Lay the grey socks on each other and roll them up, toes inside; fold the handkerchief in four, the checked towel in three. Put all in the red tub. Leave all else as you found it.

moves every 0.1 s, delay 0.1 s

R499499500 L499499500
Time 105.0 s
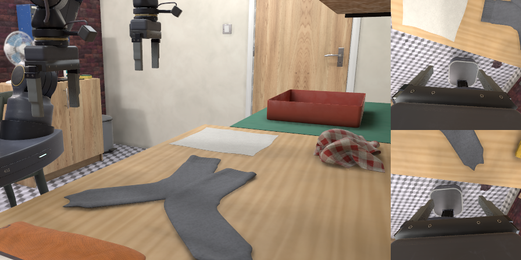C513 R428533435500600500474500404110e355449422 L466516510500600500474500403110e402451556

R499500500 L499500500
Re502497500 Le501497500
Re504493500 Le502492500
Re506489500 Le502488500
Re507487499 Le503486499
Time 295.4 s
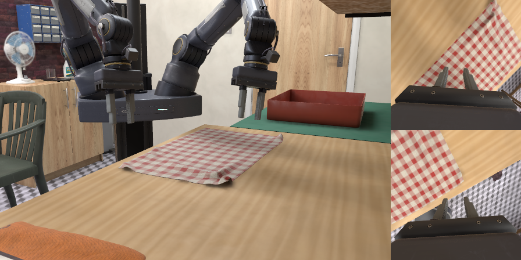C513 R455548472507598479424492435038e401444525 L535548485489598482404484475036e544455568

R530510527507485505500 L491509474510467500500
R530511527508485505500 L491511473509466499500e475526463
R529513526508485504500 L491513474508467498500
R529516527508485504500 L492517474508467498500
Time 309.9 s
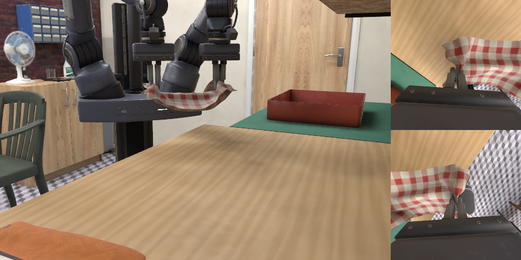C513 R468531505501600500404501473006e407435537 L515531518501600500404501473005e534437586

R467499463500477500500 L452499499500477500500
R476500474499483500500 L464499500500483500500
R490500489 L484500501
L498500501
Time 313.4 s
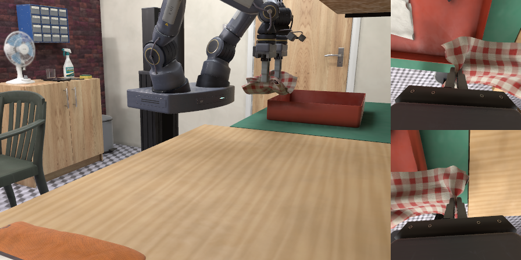C513 R561531572500600500458500409006e491438578 L582531616500600500458500409005e576436686

hold
hold
hold
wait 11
R514501514499500498500 L514502514499500498500
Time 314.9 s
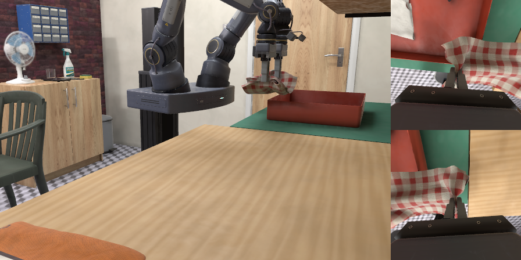C513 R561531573500600500458500409006e491438578 L582531617500600500458500409005e576435686

R528504527498500497500 L529504527499500497500
R536505535498500496500 L537505535498500496500
R535505533498500496500 L535505533498500496500
R535505533498501496500 L535505532498500496500
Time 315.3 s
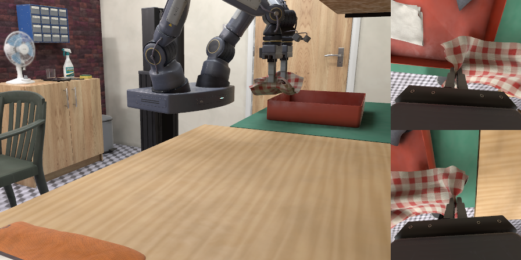C513 R571532581503600498458500409006e498439581 L592532625503600498457500410005e576434693

R535505533498501496500 L535505532499500496500
R535505532499500496500 L535504533499501496500
R534505532499500495500 L535504533499501496500
R534505533498500495500 L536504532498500496500
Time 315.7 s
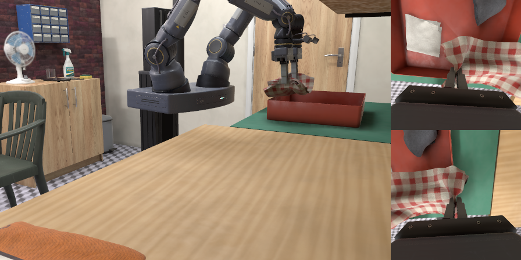C513 R586535594508600496457500410006e511443588 L607535638509600496457500410005e575434701

R533506532498500496500 L534506531498500496500
R529513528 L529513528
R522521523501500500500 L523521524500500500500
R512530515503500502500 L512530515501500504500e522516501
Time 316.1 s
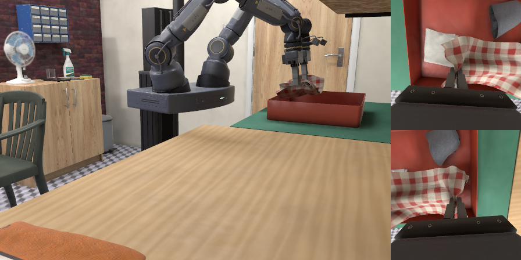C513 R600538607513599493456500410006e522449597 L622538651513599493456499410005e576435707

R502535506505500504500 L502535506501500506500
R496536502506500505500 L496535502501500507500
R495535501505500505500e513525489 L495533502501500506500
R494533502504499504500 L495530503501500506500
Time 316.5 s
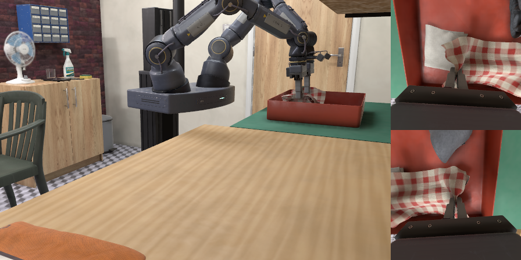C513 R604552611507600499456503410006e530459597 L625552655505600494456497410005e586442705

R495531501503500503500 L495527502500500505500
R496524500502500502500 L496521501500500503500
R498517500 L498516500
R498508500 L499507500
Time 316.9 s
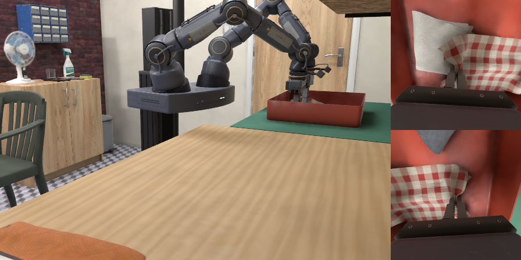C513 R602566612502600504456505410006e534467594 L624564656498600495456495410005e593449703

R498503500
hold
L499500500
hold
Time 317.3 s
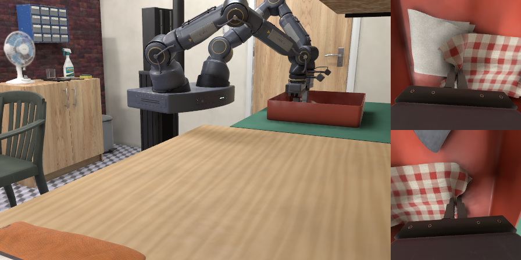C513 R602568612502600504456505410006e535469594 L624566656498600495456495410005e594450702

R499499500501500500522 L499500500500500500523
hold
hold
hold
hold
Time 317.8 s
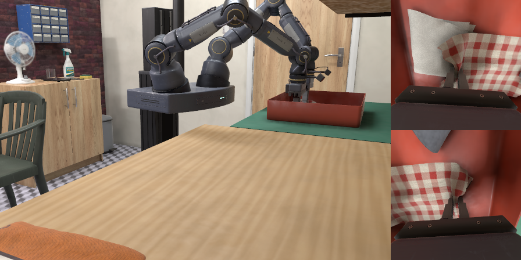C513 R602568612502600505456505410019e535469594 L624566656498600495456495411015e594450702

hold
R498500498499500500508 L499499501501500500508
R496500494498500501500 L501499505502500499500
R494501491497500501508 L503500509503500499508
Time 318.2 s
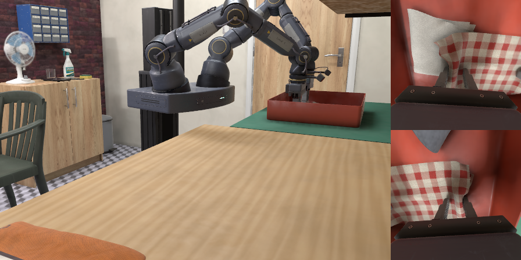C513 R602568612502600505456505410036e535469594 L624567656498600496456495410036e594450702

R494501490497500501500 L503500510503500498500
R494501489497500501500 L504500510
R494499488 L504500511501500499500
R493499488 L505499513
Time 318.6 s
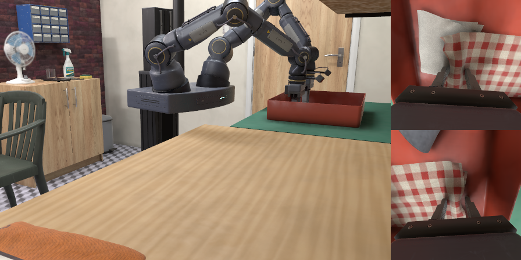C513 R600569608500600500456501410044e535468594 L626567660500600499456499410044e594449702

R493499487 L505499513
R493490490499500498500 L503490510500500498500
R495471496498500495500 L499473504498500495500
R495455503496500492504 L494458501496500492504
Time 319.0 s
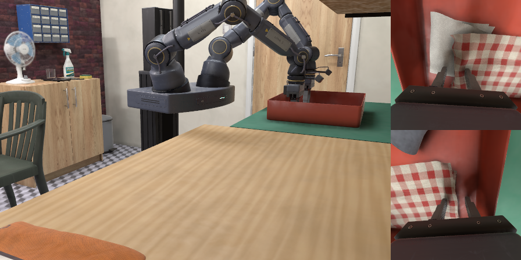C513 R598567603501600500456500410044e532466591 L628566665501600500456500410044e593448705

R491450506495500490500 L489454502495500490500
R485453508495500489514 L484456505495500489514
R478457510495500489500 L477458509495500489500
R472462513495500489520 L472463513495500489522
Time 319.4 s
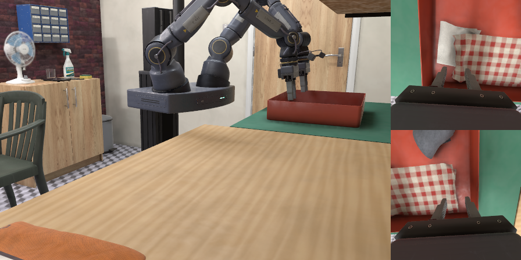C513 R594548605514599493456500410050e521449594 L624548667514599493456500410048e577435711

R468465513494500488500e457464513 L469465516495500488500
R472472511495500490500 L473472513496500490500
R484485506 L485485507497500495500
L496497501499500499500
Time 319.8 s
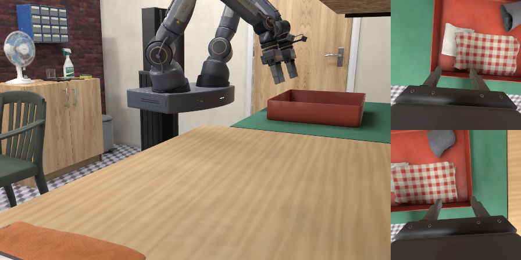C513 R583534610530594485456500410070e504434600 L613534673530594486456501410070e552426720

hold
hold
R498499500
hold
